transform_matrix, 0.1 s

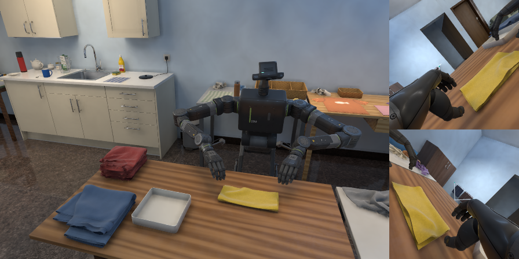R 625 -175 91, 41 28 -87, 72 49 50, 52, tips 14 14 124, 21 80 126, 4 80 126, -13 81 122, -28 83 109. L 591 124 93, 47 -18 -87, -80 32 -50, 52, tips 15 -13 125, 21 -80 126, 4 -81 126, -13 -80 122, -28 -83 110. Base. Camera 1677 -14 843, -88 -24 -42, -25 97 -2
right matrix: -0.563 0.718 0.409 0.625 0.827 0.487 0.282 -0.175 0.003 0.497 -0.868 0.091; gripper: 0.052; thumb: 0.014 0.014 0.124; index: 0.021 0.080 0.126; middle: 0.004 0.080 0.126; ring: -0.013 0.081 0.122; little: -0.028 0.083 0.109
left matrix: -0.370 -0.804 0.465 0.591 -0.929 0.322 -0.182 0.124 -0.004 -0.499 -0.866 0.093; gripper: 0.052; thumb: 0.015 -0.013 0.125; index: 0.021 -0.080 0.126; middle: 0.004 -0.081 0.126; ring: -0.013 -0.080 0.122; little: -0.028 -0.083 0.110
base: 0.000 0.000 0.000

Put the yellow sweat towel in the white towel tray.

right matrix: -0.584 0.707 0.399 0.625 0.812 0.511 0.283 -0.171 -0.004 0.489 -0.872 0.091; gripper: 0.053; thumb: 0.015 0.013 0.124; middle: 0.004 0.081 0.126
left matrix: -0.370 -0.804 0.465 0.590 -0.929 0.322 -0.182 0.127 -0.003 -0.500 -0.866 0.096; middle: 0.004 -0.081 0.125; ring: -0.013 -0.081 0.122
